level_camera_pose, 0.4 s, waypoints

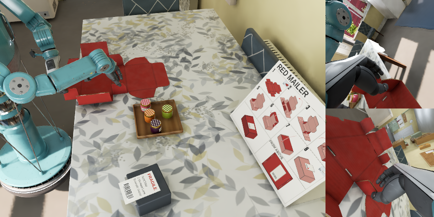R -205 752 914, 33 94 6, -17 0 99, 26, tips 15 26 124, 21 67 125, 4 67 125. L -442 751 867, 25 97 4, -20 1 98, 26, tips 15 -26 124, 21 -68 125, 4 -67 125. Base. Camera 831, -1 71 70, 100 1 0
R449688478533594506483500599026t500500500i500500500m500500500 L390688467525597504480501598026t500500500i500500500m500500500 B500500500

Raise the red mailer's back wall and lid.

R451693479534594506483500599014t500503500i500498500m500500501 L391693467525597505480500598018t501498501i500502501m500502500
